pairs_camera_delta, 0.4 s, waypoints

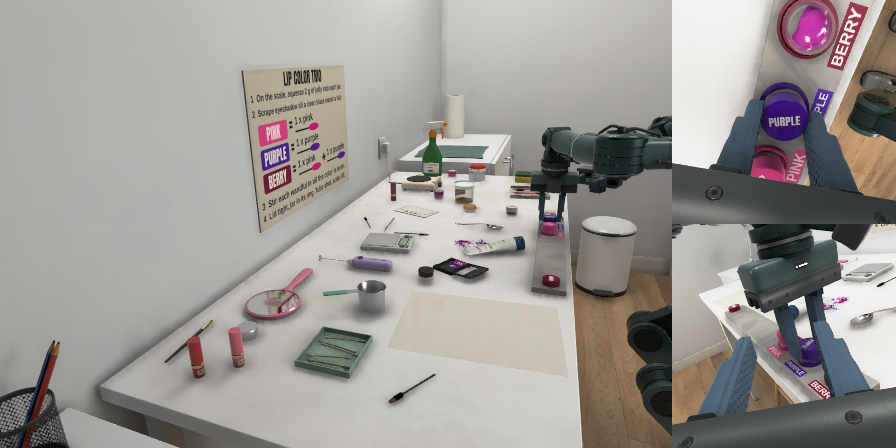R 686 -114 1287, -80 24 -54, -59 -22 78, 46. L 582 -21 1255, 5 94 32, 92 8 -38, 33. Base. Camera 458, -5 -95 -32

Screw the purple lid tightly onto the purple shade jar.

R: position x=+0 y=+0 z=+0 | L: position x=+0 y=+0 z=+0 rotation rx=-0.1 ry=+0.0 rz=+0.0 grip=-33 | base forward=+0 left=+0 turn_left=+0.0
